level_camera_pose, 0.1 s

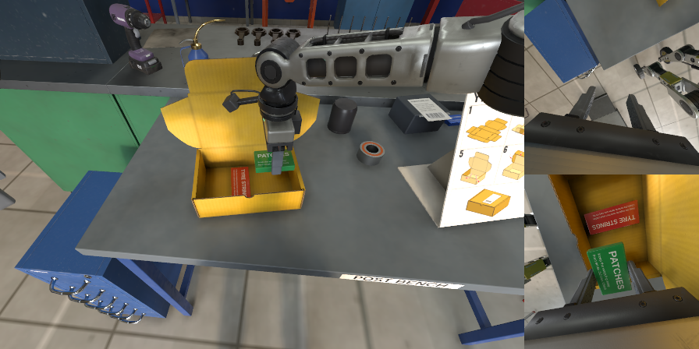R 27 374 372, 0 100 0, -9 0 100, 54. L -381 268 210, 0 100 0, 71 0 -71, 56. Base. Head 0 49. Camera 499, 0 75 66, 100 0 0
R507593343500600500491500600054 L405567302500600500571500429056 B500500500 E500500

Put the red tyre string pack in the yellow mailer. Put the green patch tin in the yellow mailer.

R507595344500600500490500600051 L405567303500600500571500430056
